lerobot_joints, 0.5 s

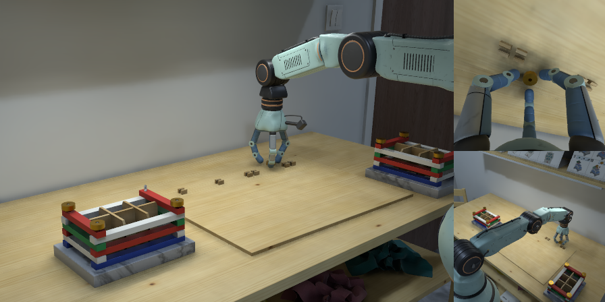R joints 8 78 27 1 69 -90, 695 -104 25, 1 0 -100, 15 99 0, 39, tips 0 -27 147, 23 14 146, -24 13 146. Torso joints 308. Base. Camera -397 1043 514, 71 -64 -28, -67 -75 1
{"j1.pos": 8.3, "j2.pos": 78.3, "j3.pos": 26.6, "j4.pos": 0.8, "j5.pos": 69.3, "j6.pos": -89.8, "grip.pos": 27, "thumb_x.pos": 0.0, "thumb_y.pos": -27.4, "thumb_z.pos": 146.6, "index_x.pos": 23.4, "index_y.pos": 13.8, "index_z.pos": 146.1, "middle_x.pos": -23.7, "middle_y.pos": 13.5, "middle_z.pos": 146.4, "t1.pos": 308.1, "forward.pos": 0.0, "left.pos": 0.0, "turn_left.pos": 0.0}

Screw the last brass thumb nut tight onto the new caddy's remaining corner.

{"j1.pos": 8.3, "j2.pos": 77.9, "j3.pos": 28.0, "j4.pos": 0.9, "j5.pos": 68.0, "j6.pos": -89.8, "grip.pos": 24, "thumb_x.pos": 0.0, "thumb_y.pos": -21.9, "thumb_z.pos": 146.5, "index_x.pos": 20.6, "index_y.pos": 11.6, "index_z.pos": 146.6, "middle_x.pos": -18.7, "middle_y.pos": 11.0, "middle_z.pos": 146.3, "t1.pos": 308.1, "forward.pos": 0.0, "left.pos": 0.0, "turn_left.pos": 0.0}
